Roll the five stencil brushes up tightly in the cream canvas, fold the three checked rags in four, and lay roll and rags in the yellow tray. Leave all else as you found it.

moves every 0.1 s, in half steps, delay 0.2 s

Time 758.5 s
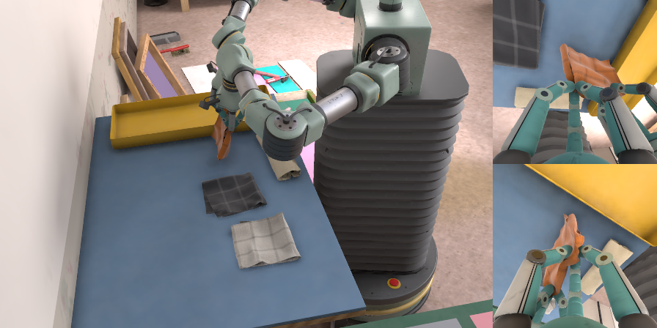C539 R472709576490600499598510515003t500488646i506503647m492505647e506630639 L476705554489597521414480547003t500510648i508496648m493494648e512664480

R501492507499502502500 L501490507
R499484515 L499484513
R495476525498500504500 L495474525501502503500
R493470533500500504500 L493468533500502504500
R491464541500500504500 L491464541
R490464547500500504500 L488462546498500504500
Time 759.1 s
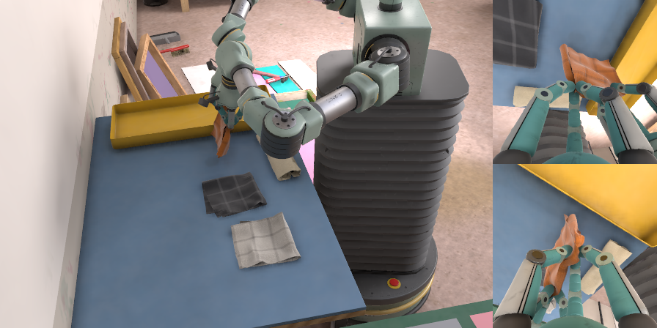C539 R471707578489599498598511514003t500488646i506503647m492505647e507628641 L476703555489597521414480547003t500510648i508496648m493494648e510663482

R489470553498500504500 L488468551498500504500
R487478557498500504500 L488476555500500504500
R487486561500500504500 L488486560500500504500
R487492561 L487492561
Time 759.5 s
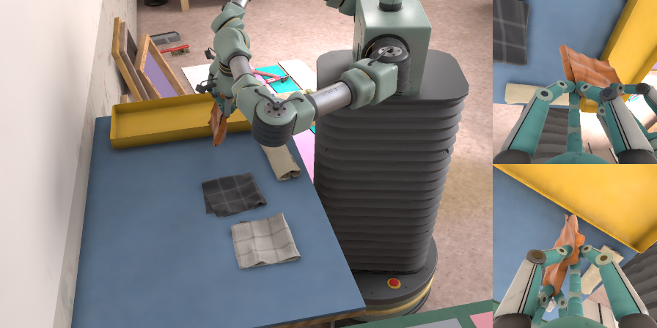C539 R469701586487599498598514514003t500488646i506503647m492505647e508624648 L473697563487597520415478548003t500510648i508496648m493494648e505659489

R489496562501500503500 L489496562500500504500
R489498562 L489498562
R489498562498500504500 L490498560
R489498562 L487498561498500504500
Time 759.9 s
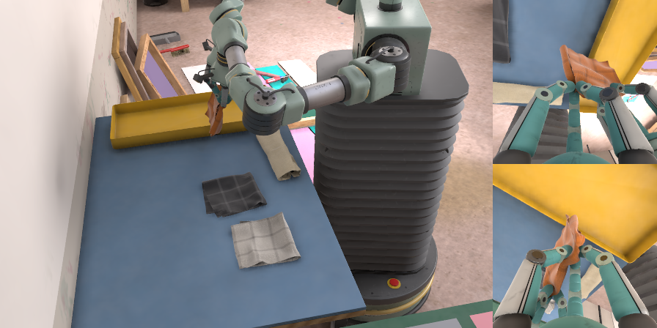C539 R466700596485599497598516514003t500488646i506503647m492505647e509623657 L471696574485597520415477548003t500510648i508496648m493494648e500658498

R489498562500500504500 L489498562
R489500562 L489498562500500504500
R487498561 L490498560
R487498561501500503500 L488498560501500503500
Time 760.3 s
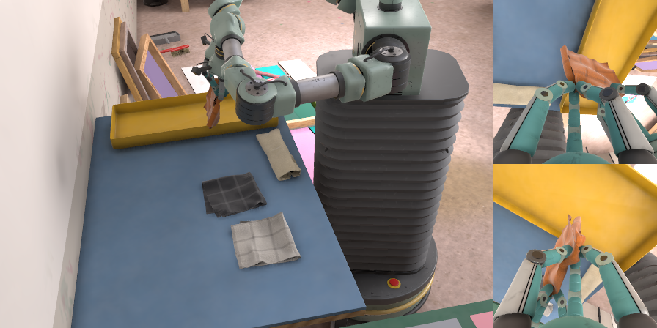C539 R464700606483599497598517514003t500488646i506503647m492505647e511623666 L468696583483597520415476548003t500510648i508496648m493494648e496657508

R488498560 L488496560501500503500
R488500560500500504500 L488498560500500504500e487504561
R490502560 L490500560e489508562
R491508559498500504500 L492508557500500504500
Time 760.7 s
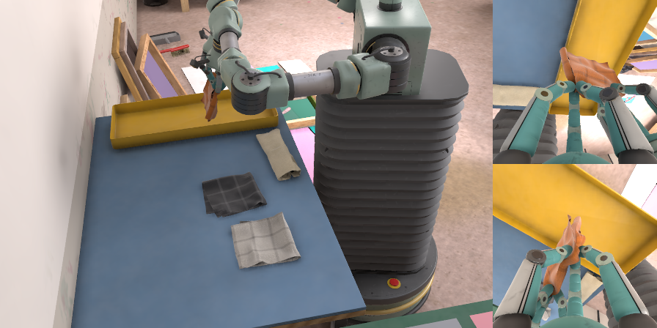C539 R461700618481598497597519514003t500488646i506503647m492505647e513623674 L465696595482596520416475548003t500510648i508496648m493494648e493656518

R496520553498500504500 L494520552500500504500
R501532544500500504500 L502532542499500506500
R512542532501502507500 L512544532499500506500
R521546520501500507500 L521548520499500506500
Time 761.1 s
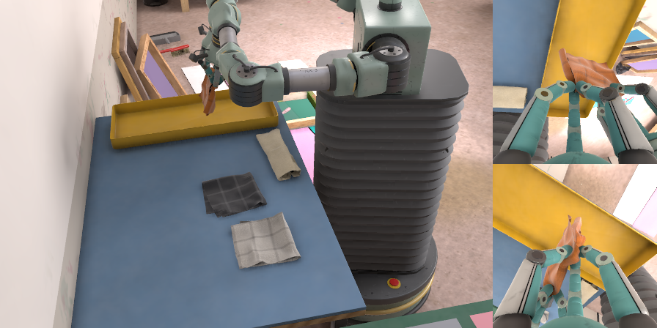C539 R459702629479598496597521514003t500488646i506503647m492505647e516625682 L463698606480596519416473548003t500510648i508496648m493494648e491658528

R526544512499500506500 L526544512501502507500
R526536507499500506500 L526536507501500507500
R521526503499500506500 L521526503499500506500
R518518501 L518518501
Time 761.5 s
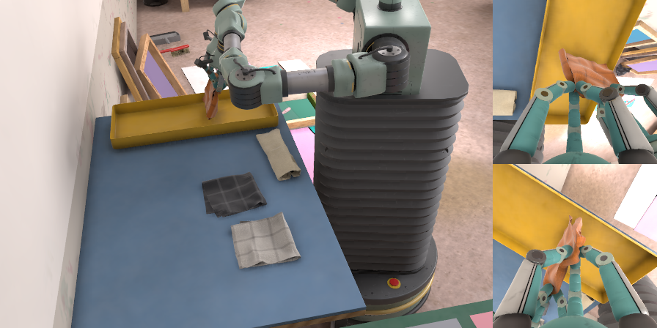C539 R461710633476597496596525514003t500488646i506503647m492505647e517629688 L466706611476595519418470548003t500510648i508496648m493494648e491663532

R511508501 L512508500
R506502501
hold
hold
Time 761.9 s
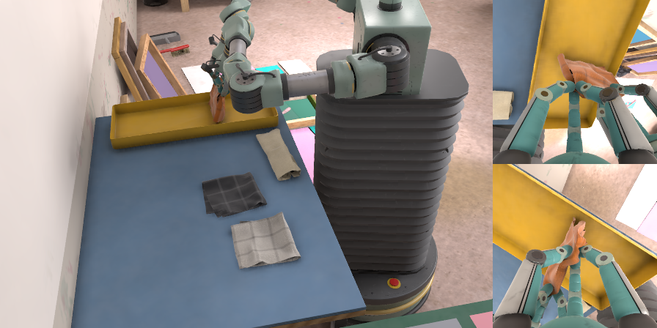C539 R464714634473596495595527514003t500488646i506503647m492505647e518631690 L469710612473595518419468548003t500510648i508496648m493494648e491666532

hold
hold
R502498496 L502498496
L500498496
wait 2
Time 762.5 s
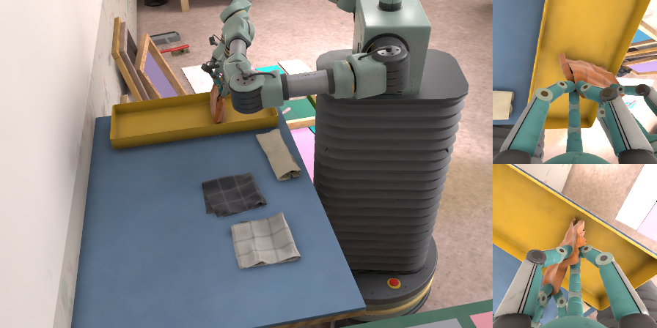C539 R464715634473596495595527513003t500488646i506503647m492505647e518632691 L469710611474595518419468548003t500510648i508496648m493494648e491666532

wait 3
R507498499 L507500499501500503500
R512502500501500503500 L513502501
R518506501501498503500 L521508500501498503500
R521508503 L526510503501496503500
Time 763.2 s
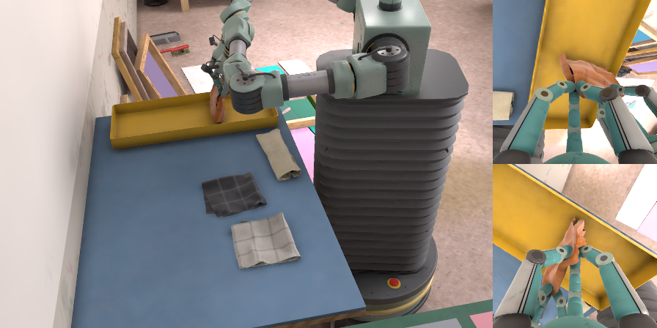C539 R465715634473596495595527513003t500488646i506503647m492505647e518632690 L468711611473595518419468548003t500510648i508496648m493494648e492666532

R526512503501496503500 L530514503501496503500e500502500
R529514502501496503500e505502507 L534516505501496503500e503498504
R530514503501496503500 L535516503501496503500e500500504
R530512503501496503500 L535516503501496503500e500502504
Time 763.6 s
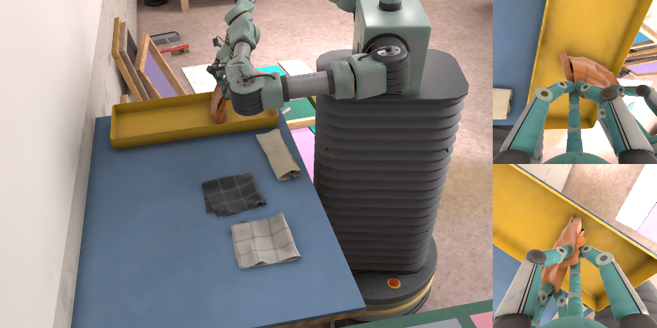C539 R468716634472596495595529515003t500488646i506503647m492505647e519632692 L472713612471594518418466547003t500510648i508496648m493494648e492667532

R530514503501496503500 L535518503501496503500e500496509
R530518503501496503500 L532520504501496503500e500500509
R528518504501496503500 L531520506502496501500e500506512
R528520504502496501500 L530522503502496501500e500506512
